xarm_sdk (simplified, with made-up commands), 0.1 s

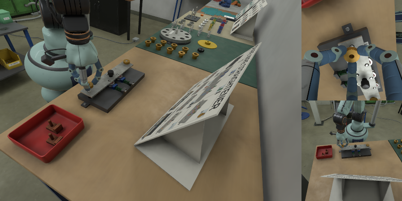R 303 -201 82, 0 0 -100, -65 76 0, 24, tips 0 -19 146, 16 10 146, -19 12 146. Base. Camera 650 -495 423, -26 68 -68, 88 45 12
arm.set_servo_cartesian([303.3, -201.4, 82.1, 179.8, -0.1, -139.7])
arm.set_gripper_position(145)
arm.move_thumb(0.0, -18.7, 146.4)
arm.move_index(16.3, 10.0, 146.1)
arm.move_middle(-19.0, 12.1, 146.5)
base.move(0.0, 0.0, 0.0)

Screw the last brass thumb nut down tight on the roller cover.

arm.set_servo_cartesian([303.4, -201.4, 77.9, 179.7, -0.1, -139.7])
arm.set_gripper_position(53)
arm.move_thumb(0.0, -8.8, 142.3)
arm.move_index(4.3, 4.4, 140.9)
arm.move_middle(-6.6, 3.9, 140.1)
base.move(-0.1, 0.0, 0.0)
